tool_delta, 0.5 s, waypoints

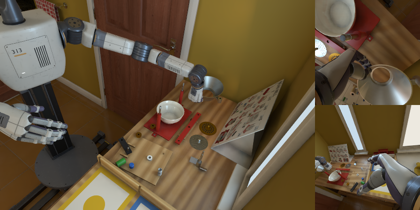R -272 458 404, 52 62 59, 77 -5 -63, 96, tips 15 -12 123, 21 106 124, 4 106 125, -13 107 122, -28 104 102. L 298 760 899, 60 58 55, 43 -82 39, 0, tips 15 -40 123, 23 -50 124, 6 -51 125, -10 -43 56, -22 -42 51. Base. Camera 1686, 5 69 72, 100 -8 0

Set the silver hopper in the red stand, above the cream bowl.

R500500500500500500500 L500502498499500500500t506459474i495521488m498525482r500499500l501501501 B500500500
